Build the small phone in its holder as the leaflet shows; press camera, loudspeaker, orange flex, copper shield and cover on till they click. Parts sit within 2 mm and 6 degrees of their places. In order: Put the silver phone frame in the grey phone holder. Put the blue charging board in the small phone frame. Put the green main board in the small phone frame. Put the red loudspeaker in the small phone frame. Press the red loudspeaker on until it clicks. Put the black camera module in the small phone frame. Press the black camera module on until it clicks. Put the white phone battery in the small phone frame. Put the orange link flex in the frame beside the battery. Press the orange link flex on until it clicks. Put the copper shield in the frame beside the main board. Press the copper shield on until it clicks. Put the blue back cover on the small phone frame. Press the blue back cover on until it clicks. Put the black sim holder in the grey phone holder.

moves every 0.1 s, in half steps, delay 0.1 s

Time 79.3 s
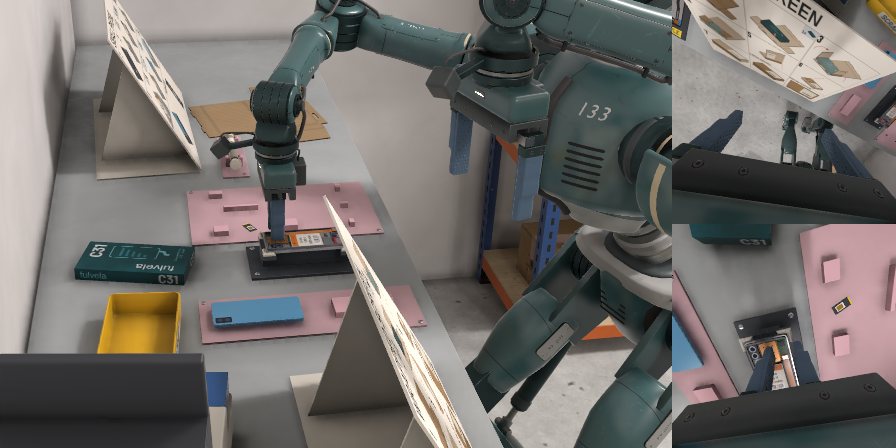C528 R483685593500600499483501599026e506620665 L546616489499600500457500590110e617583485

R500526500
R500510500
R500494500
R502492499
R501492497
hold
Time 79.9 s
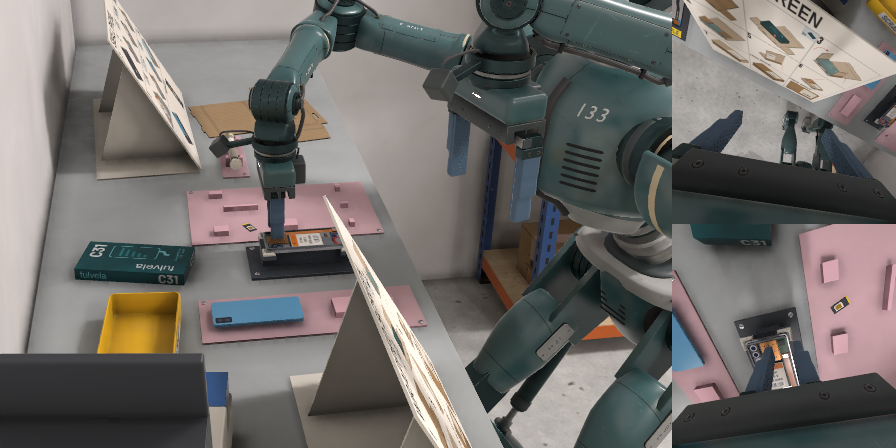C528 R483684593500600500483500599027e505620664 L545616489500600500457500590110e617583485

hold
R499496498500500500540
R498490492
R496490470
R494494443
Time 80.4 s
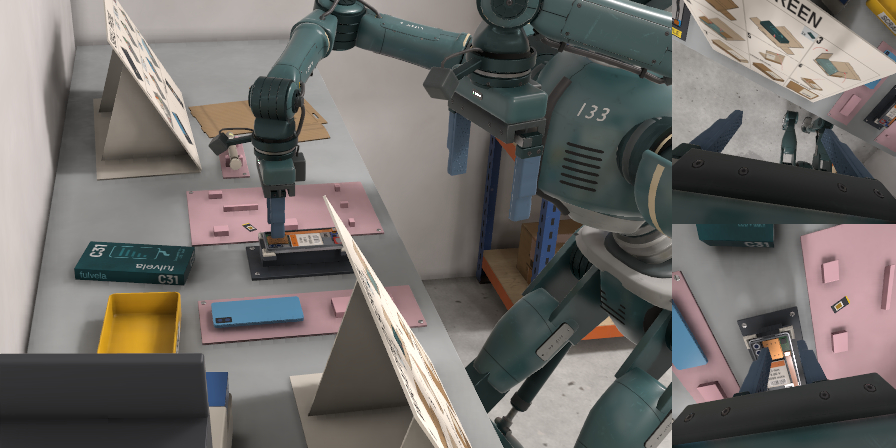C528 R483682590500600500483500599046e505619662 L545616489500600500457500590110e617583485

R490500413e488494414
R488500396
R488500387
R487500386
R487502393
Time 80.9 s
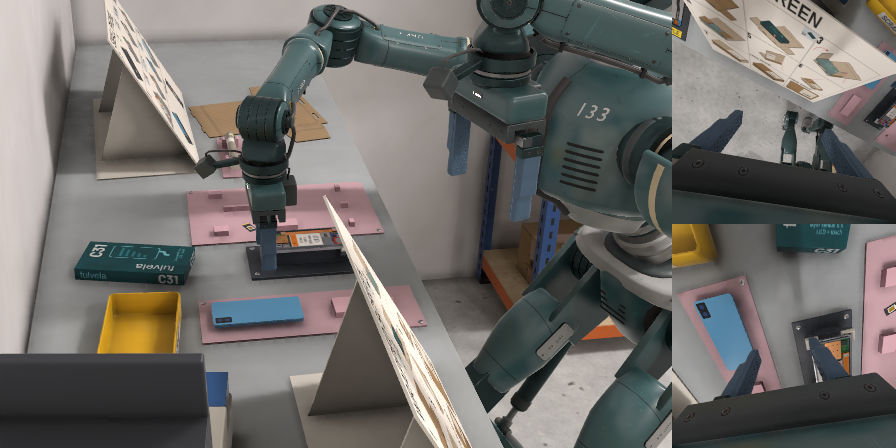C528 R480682564501600500483500599067e504620635 L545616489500600500457500590110e617583485

R489506403
R491520428
R495534458
R496532482499500503500
R497524495
